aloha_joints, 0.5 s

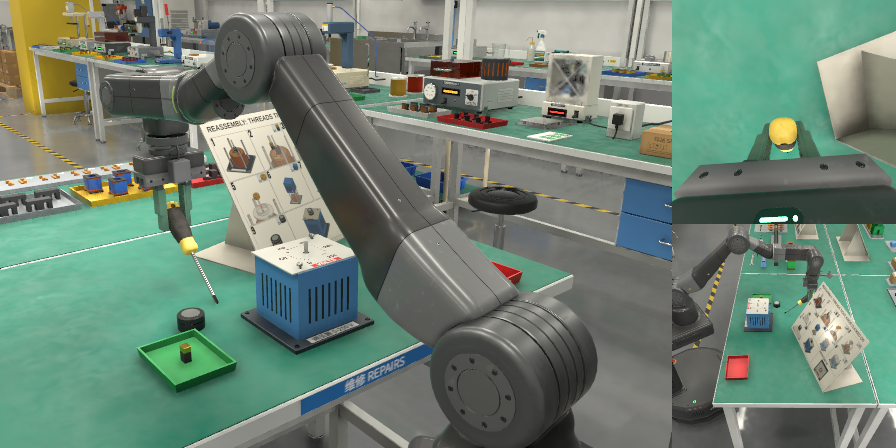R joints 29 59 35 0 87 4, 633 -398 111, -2 2 -100, -56 -83 0, 32. Torso joints 347. Base. Camera 86 553 469, 25 -91 -32, -96 -26 1
[0.514, 1.031, 0.612, 0.004, 1.526, 0.078, 0.29, 0.347, 0.000, 0.000, 0.000]

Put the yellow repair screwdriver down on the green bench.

[0.516, 1.174, 0.516, -0.005, 1.449, 0.077, 0.27, 0.347, 0.000, 0.000, 0.000]
